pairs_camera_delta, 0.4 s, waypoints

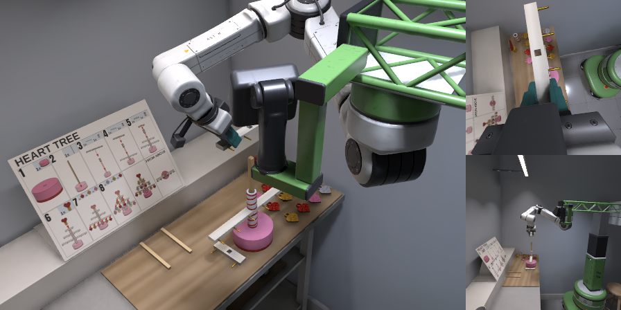R -6 -40 1027, 43 42 80, 72 38 -58, 25. Base. Camera 962, -4 -81 -58

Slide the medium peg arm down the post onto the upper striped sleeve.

position x=+8 y=+119 z=+80 rotation rx=+0.0 ry=+0.2 rz=-0.1 grip=-25
